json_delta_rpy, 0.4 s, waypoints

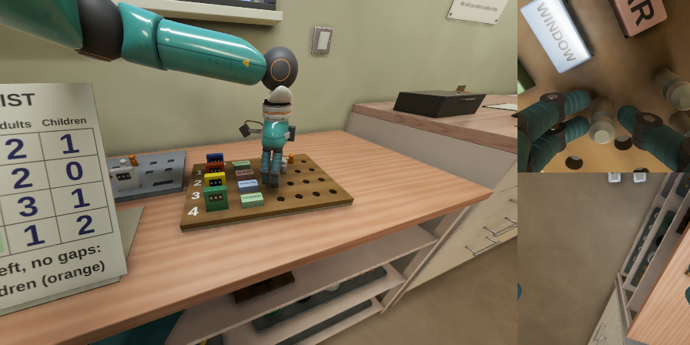R 318 -192 1294, 0 0 -100, 0 100 0, 126, tips 0 -75 146, 12 74 147, -12 74 147. L 458 305 826, 1 -1 -100, 88 48 0, 21, tips 0 20 146, 12 -18 147, -12 -19 147. Base. Head 46 30. Camera 171 65 1059, 60 62 -51, 72 -70 0

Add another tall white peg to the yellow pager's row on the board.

{"left": {"position": {"x": -6.8, "y": 8.5, "z": 34.2}, "thumb": {"thumb_x": 0.0, "thumb_y": 0.0, "thumb_z": 0.1}, "index": {"index_x": 0.0, "index_y": -0.3, "index_z": 0.0}, "middle": {"middle_x": 0.0, "middle_y": -0.4, "middle_z": 0.0}}, "base": {"forward": -0.1, "left": 0.0, "turn_left": 0.0}}
